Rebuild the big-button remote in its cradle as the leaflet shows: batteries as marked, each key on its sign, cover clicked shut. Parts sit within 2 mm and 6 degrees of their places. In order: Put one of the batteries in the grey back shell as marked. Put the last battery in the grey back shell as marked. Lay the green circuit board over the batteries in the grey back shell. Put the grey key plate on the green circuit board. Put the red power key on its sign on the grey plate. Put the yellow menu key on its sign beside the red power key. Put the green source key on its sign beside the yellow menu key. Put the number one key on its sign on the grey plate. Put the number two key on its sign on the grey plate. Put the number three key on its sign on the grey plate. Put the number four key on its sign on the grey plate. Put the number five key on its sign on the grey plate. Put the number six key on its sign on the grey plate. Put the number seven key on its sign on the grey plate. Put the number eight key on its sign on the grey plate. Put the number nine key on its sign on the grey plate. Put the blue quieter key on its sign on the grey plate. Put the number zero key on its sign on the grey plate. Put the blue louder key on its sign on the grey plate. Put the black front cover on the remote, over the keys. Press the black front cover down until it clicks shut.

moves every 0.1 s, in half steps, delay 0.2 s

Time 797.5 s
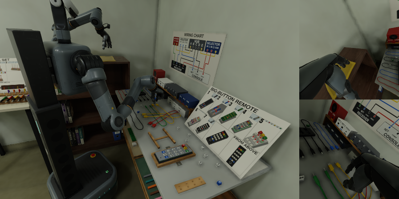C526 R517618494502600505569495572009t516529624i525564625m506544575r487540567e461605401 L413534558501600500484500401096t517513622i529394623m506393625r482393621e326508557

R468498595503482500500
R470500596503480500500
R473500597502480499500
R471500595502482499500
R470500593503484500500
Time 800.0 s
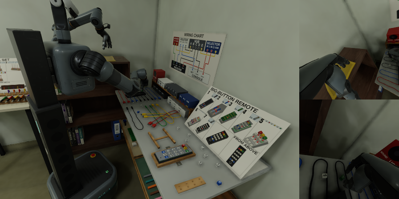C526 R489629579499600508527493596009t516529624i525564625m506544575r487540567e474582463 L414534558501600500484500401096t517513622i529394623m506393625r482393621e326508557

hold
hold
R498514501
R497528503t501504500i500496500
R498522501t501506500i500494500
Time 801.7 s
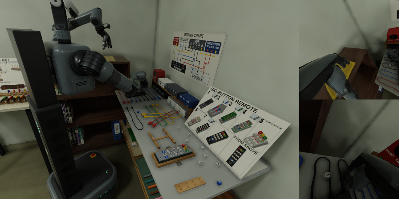C526 R489633580499600508527493596002t516533623i525559625m506544572r487540565e473583464 L413534558501600500484500401096t517513622i529394623m506393625r482393621e326508557

R504430489500502500500
R513432459
R520452430e543512435
R528474411500506500500
R531492401498514501500
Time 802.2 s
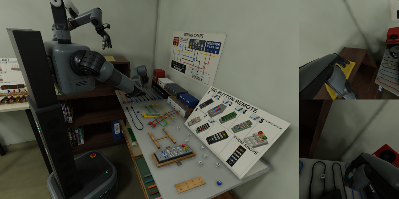C526 R492618572499600508528492596002t516533623i525559625m506544572r487540565e480583455 L413534558501600500484500401096t517513622i529394623m506393625r482393621e326508557

R531502398498518501500
R529504399498518501500
R529502399498518501500
R531502398498518501500
R531504398498518501500
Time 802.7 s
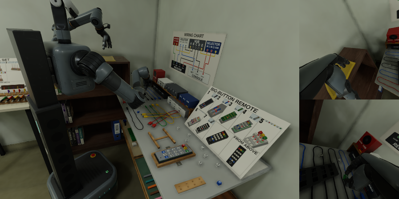C526 R501616544501600509542492590002t516533623i525559625m506544572r487540565e484591430 L413534558501600500484500401096t517513622i529394623m506393625r482393621e326508557

R531504398497520503500
R531502398496520501500
R532502400497518500500
R532502400498518501500
R531502398498520501500
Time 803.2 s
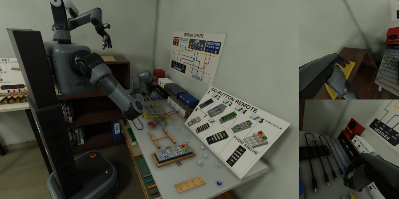C526 R510616516502600507558493581002t516533623i525559625m506544572r487540565e481593406 L413534558501600500484500401096t517513622i529394623m506393625r482393621e326508557

R531502398498520501500
R532502400498520501500
R532502400497518500500
R532502400497518500500
R532500400498520501500
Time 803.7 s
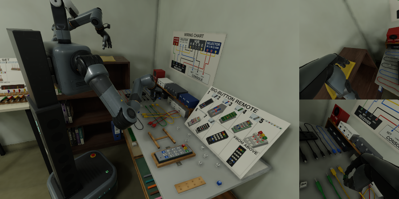C526 R518617488503600506572494569002t516533623i525559625m506544572r487540565e473589384 L413534558501600500484500401096t517513622i529394623m506393625r482393621e326508557

R532500400498520501500
R532500402497518500500
R532502400497518500500
R532502400500520500500
R531500401500520500500
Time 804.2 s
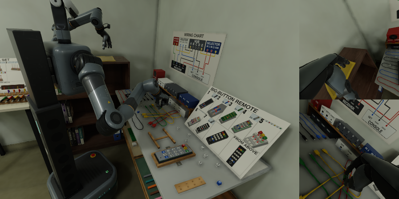C526 R527617460503600505583495556002t516533623i525559625m506544572r487540565e461584367 L413534558501600500484500401096t517513622i529394623m506393625r482393621e326508557

R532500402497520500500e458478464
R532502402497518500500
R533502401498518501500
R534500398498520501500
R532500400498520501500
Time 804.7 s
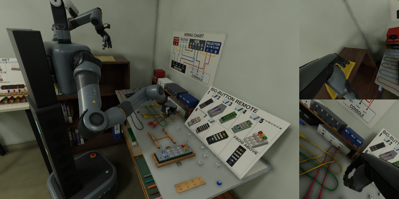C526 R536617433504600504592495540002t516533623i525559625m506544572r487540565e448579358 L413534558501600500484500401096t517513622i529394623m506393625r482393621e326508557

R531500401498520501500
R533500401497518500500
R533502401499518498500
R533500401500516500500
R532500400498512501500
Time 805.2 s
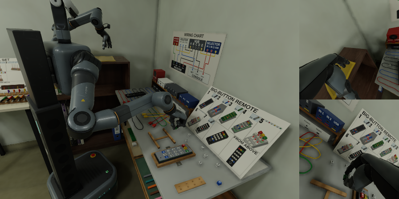C526 R545617405504600503597496523002t516533623i525559625m506544572r487540565e441576354 L413534558501600500484500401096t517513622i529394623m506393625r482393621e326508557

R532502402
R530506409499502498500e500478487
R520520435
R511534463
R504532486
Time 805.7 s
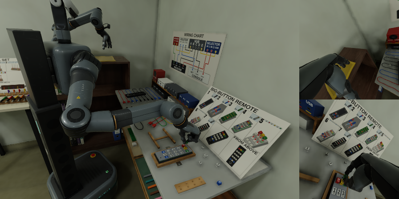C526 R553619380504600502598496517002t516533623i525559625m506544572r487540565e441572352 L413534558501600500484500401096t517513622i529394623m506393625r482393621e326508557

R500522497
R500510500
hold
hold
R500504500
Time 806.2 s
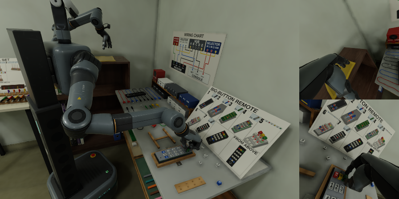C526 R553624378504600502598496517002t516533623i525559625m506544572r487540565e441573353 L413534558501600500484500401096t517513622i529394623m506393625r482393621e326508557

R500506500500502500500
R500504500
hold
R499500498
hold
hold
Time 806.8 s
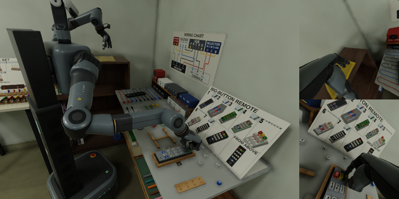C526 R553625378504600502599496516002t516533623i525559625m506544572r487540565e441574353 L413534558501600500484500401096t517513622i529394623m506393625r482393621e326508557

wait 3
R500502500
R500504500t501502500r500500499
Rt500501500i500499500r500500499
Rt500499500i500501500r500500501
Ri500502500r500500501
Rt500498500i500502500
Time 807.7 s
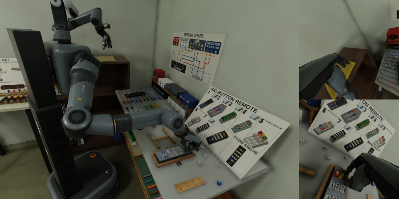C526 R553625378504600502599496516002t516533624i525559625m506544572r487540564e441574353 L414534558501600500484500401096t517513622i529394623m506393625r482393621e326508557

hold
Ri500502500m500500501
R497498500m500500502r500500501
hold
R499498498m500500502r500500501
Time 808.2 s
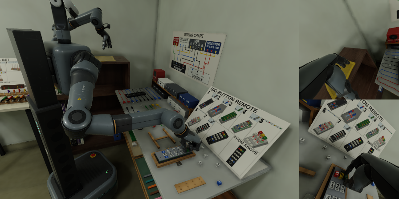C526 R553625378504600502599496516006t516531624i525561625m506544573r487540565e440574353 L414534558501600500484500401096t517513622i529394623m506393625r482393621e326508557

Rr500500501
hold
hold
R498494501t501500500
R498488501
R500480500
